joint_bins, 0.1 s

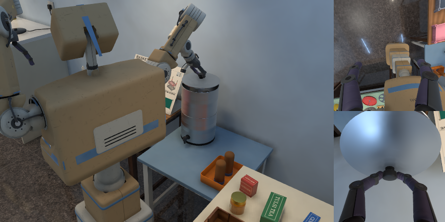R joints -5 129 -35 106 -52 -5 109, 206 -740 417, -4 -57 -82, 100 -6 -1, 26, tips 0 -21 145, 0 22 146. L joints 162 -5 -146 75 -58 82 -114, 379 156 659, 0 0 -100, 0 -100 0, 126, tips 0 75 146, 0 -74 147. Torso joints 494. Base. Camera -886 450 1145, 65 -56 -51, -65 -76 0

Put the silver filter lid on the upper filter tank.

125 125 129 127 129 125 129 23 128 128 128 128 128 128 128 128 128 128 128 128 128 255 128 128 128 128 128 128 128 128 128 128
